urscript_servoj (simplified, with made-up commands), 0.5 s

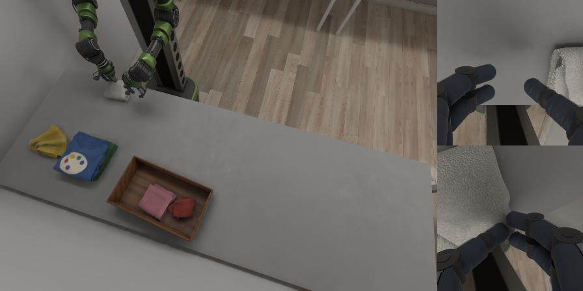R joints -32 -10 107 12 -86 132, 343 -76 864, -6 -39 -92, -15 -91 39, 0, tips 0 -9 145, 12 5 147, -12 5 147. L joints 2 -12 106 50 -92 94, 390 121 873, 0 -17 -99, 3 -98 17, 28, tips 0 23 145, 12 -22 147, -12 -22 147. Torso joints 727. Base. Camera 894 734 1835, -33 -9 -94, -28 96 1
right: servoj([-0.5647, -0.1810, 1.8738, 0.2158, -1.4937, 2.3031])
right: rq_move(255)
right: set_thumb([0.000, -0.009, 0.145])
right: set_index([0.012, 0.005, 0.147])
right: set_middle([-0.012, 0.005, 0.147])
left: servoj([0.0266, -0.2015, 1.8444, 0.8713, -1.6123, 1.6326])
left: rq_move(199)
left: set_thumb([0.000, 0.023, 0.145])
left: set_index([0.012, -0.022, 0.147])
left: set_middle([-0.012, -0.022, 0.147])
set_torso([0.727])
set_base([0.000, 0.000, 0.0000])

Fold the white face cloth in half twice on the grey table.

right: servoj([-0.4127, -0.2529, 1.9722, 0.4461, -1.4072, 2.0420])
right: set_thumb([0.000, 0.002, 0.140])
right: set_index([0.012, -0.004, 0.143])
right: set_middle([-0.012, -0.004, 0.143])
left: rq_move(198)
